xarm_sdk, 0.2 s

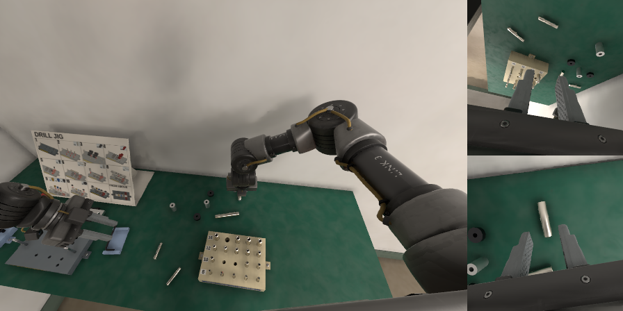R 537 -69 81, 34 -3 -94, -8 -100 0, 36. L 350 330 211, 0 -57 -82, 100 0 0, 30. Base. Camera 130 -6 727, 68 -5 -73, -8 -100 0
right.set_servo_cartesian([537.1, -68.6, 80.6, -180.0, -19.9, -4.7])
right.set_gripper_position(276)
left.set_servo_cartesian([350.0, 330.4, 211.0, -180.0, 34.9, 90.2])
left.set_gripper_position(229)
base.move(0.0, 0.0, 0.0)

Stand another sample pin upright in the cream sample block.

right.set_servo_cartesian([545.7, -68.5, 57.9, -180.0, -19.9, -4.7])
right.set_gripper_position(215)
left.set_servo_cartesian([349.7, 330.3, 210.8, -179.9, 34.9, 90.3])
base.move(0.1, 0.0, 0.0)
